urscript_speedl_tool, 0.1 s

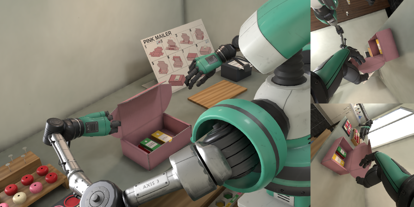R 97 598 1156, -51 83 22, -74 -30 -60, 36, tips 15 22 124, 23 72 125, 6 73 125, -10 40 66, -21 39 60. L -225 620 951, 7 43 90, -100 0 7, 36, tips 15 -21 124, 24 -72 125, 6 -73 125, -10 -40 66, -21 -39 59. Base. Camera 808, -5 50 86, 100 9 0

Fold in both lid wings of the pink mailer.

speedl(in_tool([-0.025, -0.023, 0.024, -0.15, -0.11, -0.47]), a=5) # right
rq_move(158) # right
set_thumb([0.000, 0.000, 0.000]) # right
set_index([0.000, 0.000, 0.000]) # right
set_middle([0.000, 0.000, 0.000]) # right
set_ring([0.000, 0.000, 0.000]) # right
set_little([0.000, 0.000, 0.000]) # right
speedl(in_tool([0.000, 0.000, 0.000, 0.00, 0.00, 0.00]), a=5) # left
rq_move(159) # left
set_thumb([0.000, 0.000, 0.000]) # left
set_index([0.000, 0.000, 0.000]) # left
set_middle([0.000, 0.000, 0.000]) # left
set_ring([0.000, 0.000, 0.000]) # left
set_little([0.000, 0.000, 0.000]) # left
set_base([0.000, 0.000, 0.00])
